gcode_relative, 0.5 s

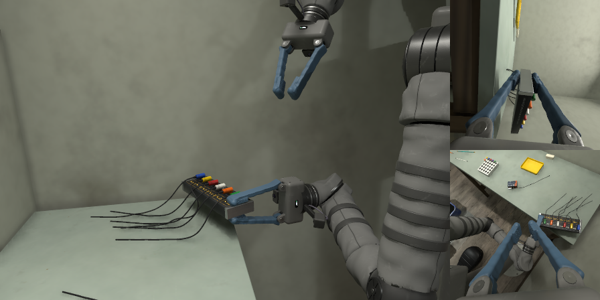R 327 271 310, -9 63 -77, 99 14 0, 18. L 387 376 62, 38 92 4, -1 -4 100, 24. Camera -161 899 417, 71 -65 -28, -69 -73 -5

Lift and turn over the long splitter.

T2 G91 G1 X26.9 Y17.7 Z23.9 A0.4 B-0.5 C-19.0 S0.1
